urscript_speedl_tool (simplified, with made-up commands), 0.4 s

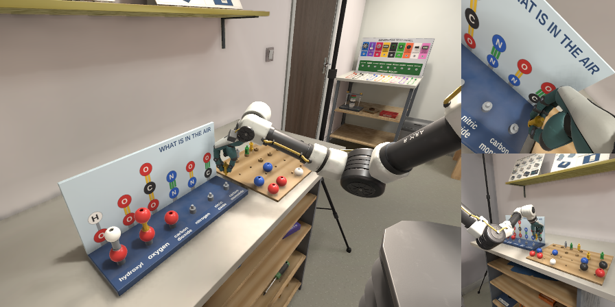R -24 425 714, 0 100 0, -83 0 55, 10, tips 15 33 123, 25 58 125, 6 59 124, -10 42 56, -22 42 51. Base. Camera 520, -1 46 89, 100 2 0

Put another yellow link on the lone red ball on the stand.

speedl(in_tool([0.234, 0.020, -0.021, -0.01, 0.02, -0.48]), a=5)
rq_move(255)
set_thumb([0.000, 0.000, 0.000])
set_index([0.000, 0.000, 0.000])
set_middle([0.000, 0.000, 0.000])
set_ring([0.000, 0.000, 0.000])
set_little([0.000, 0.000, 0.000])
set_base([0.000, 0.000, 0.000])
